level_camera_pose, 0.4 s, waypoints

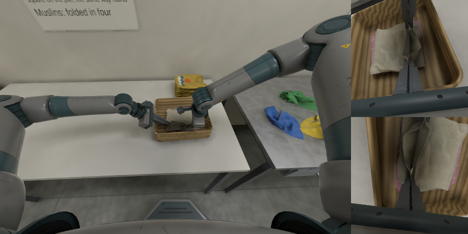R 101 543 413, -1 96 27, 1 -27 96, 2. L -51 537 417, 64 75 18, 6 19 -98, 2. Base. Head 0 49. Camera 575, 0 75 66, 100 0 0
R525636353499596527501473596002 L487634354564575518506519402002 B500500500 E500500

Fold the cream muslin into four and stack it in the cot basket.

R526635352500599516501484599018 L487634353564576509503510401018 E500499
